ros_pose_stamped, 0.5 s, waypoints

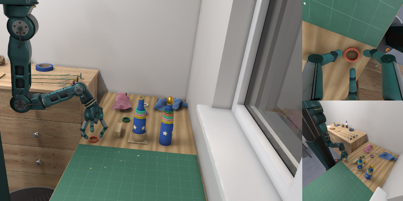R 334 -134 39, 0 0 -100, -70 71 0, 62, tips 0 -40 152, 34 20 152, -34 20 152. Base. Camera -141 -1241 759, 54 74 -40, 82 -56 9
pose: {position: {x: 0.3344, y: -0.1340, z: 0.0392}, orientation: {x: 0.378, y: -0.926, z: -0.001, w: 0.002}}
gripper: {position: 0.0624}
thumb: {thumb_x: 0.0000, thumb_y: -0.0395, thumb_z: 0.1521}
index: {index_x: 0.0342, index_y: 0.0198, index_z: 0.1521}
middle: {middle_x: -0.0342, middle_y: 0.0197, middle_z: 0.1524}
base: {forward: 0.0000, left: 0.0000, turn_left: 0.000}

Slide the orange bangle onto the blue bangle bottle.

pose: {position: {x: 0.3359, y: -0.1339, z: 0.0152}, orientation: {x: 0.378, y: -0.926, z: 0.000, w: 0.001}}
gripper: {position: 0.0625}
thumb: {thumb_x: 0.0000, thumb_y: -0.0396, thumb_z: 0.1520}
index: {index_x: 0.0339, index_y: 0.0200, index_z: 0.1521}
middle: {middle_x: -0.0342, middle_y: 0.0199, middle_z: 0.1523}
base: {forward: 0.0003, left: 0.0000, turn_left: 0.000}
